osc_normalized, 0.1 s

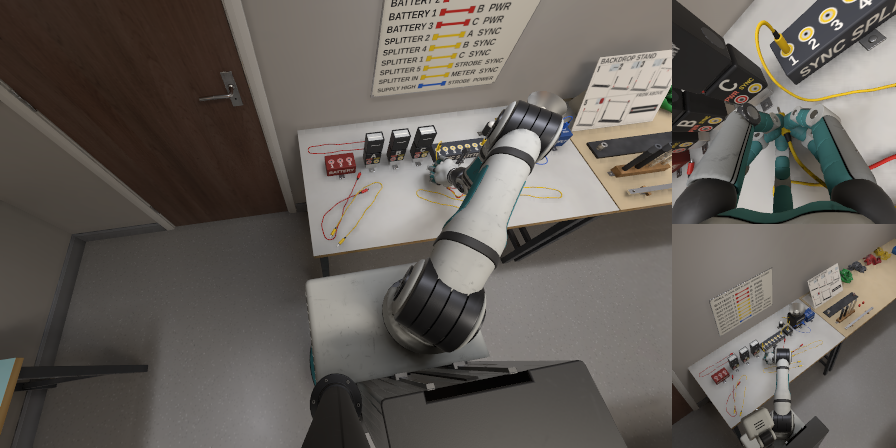R 641 -350 816, 74 0 -67, -67 3 -74, 7, tips 0 -10 141, 10 -3 141, 9 8 142, -9 8 142, -9 -3 141. Base. Camera 4 174 1741, 44 -7 -90, -17 -99 0

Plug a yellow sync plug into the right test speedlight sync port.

[0.058, 0.030, -0.009, -0.018, -0.090, 0.012, 0.82, 0.000, 0.000, 0.000, 0.000, 0.000, 0.000, 0.000, 0.000, 0.000, 0.000, 0.000, 0.000, 0.000, 0.000, 0.000, 0.000, 0.000, 0.000]
